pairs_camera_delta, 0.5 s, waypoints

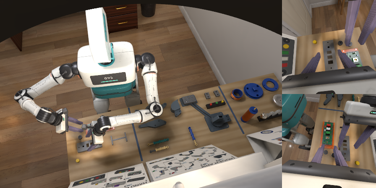R -367 200 1293, 50 35 79, 20 84 -50, 39. L -313 292 1277, -47 55 69, -25 -84 49, 76. Base. Camera 2062, -2 -51 -86

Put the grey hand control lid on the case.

R: position x=+0 y=+0 z=+0 rotation rx=-0.1 ry=-0.1 rz=+0.0 | L: position x=-5 y=+21 z=+31 rotation rx=-0.4 ry=+0.1 rz=+0.0 | base forward=+0 left=+0 turn_left=+0.0
